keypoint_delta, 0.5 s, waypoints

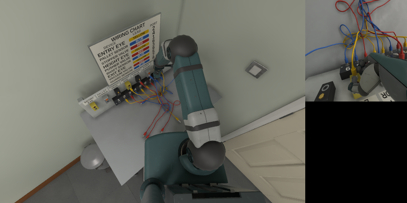R 50 789 703, 14 53 84, -34 82 -46, 8, tips 18 31 106, 18 64 107, 6 44 74. Camera 941, 0 88 47, 100 0 0

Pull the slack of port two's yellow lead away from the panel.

R491463456541512481534502491t500503498i500496499m500500499
